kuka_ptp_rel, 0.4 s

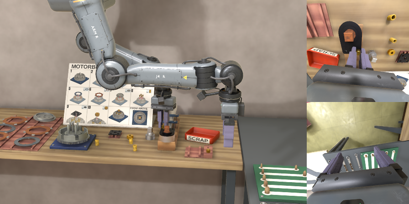R joints 12 0 0 83 0 -96 0, 505 -244 217, 0 0 -100, 0 100 0, 94. L joints -23 11 -10 99 -22 -73 112, 262 214 88, 0 0 -100, -98 21 0, 14. Torso joints 752. Base. Camera 425 -1711 775, -10 95 -29, 99 11 0

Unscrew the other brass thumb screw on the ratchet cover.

R: PTP_REL {A1 -0.07, A2 -0.01, A3 -0.01, A4 -0.05, A5 0.00, A6 0.09, A7 0.01}
L: PTP_REL {A1 -1.99, A2 -7.90, A3 2.46, A4 0.45, A5 22.25, A6 -1.18, A7 19.79}
L: GRIP(0.1)
